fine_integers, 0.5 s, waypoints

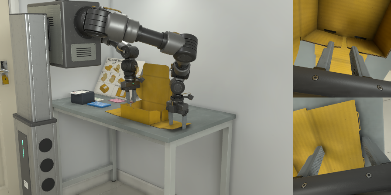R 535 -245 17, 10 6 -99, 8 -100 -5, 76. L 515 117 82, 5 0 -100, -100 -4 -5, 32. Base. Camera -688 -1454 525, 63 75 -21, 77 -64 0
53512,-24489,1659,-30768,-1129,-1577,7616,51473,11719,8189,-22423,21441,-574,3219,0,0,0

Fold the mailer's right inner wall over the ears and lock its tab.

53549,-22976,5885,-30864,-1053,-1423,5269,51384,11875,6695,-22503,21534,-403,3443,-1,-1,-13
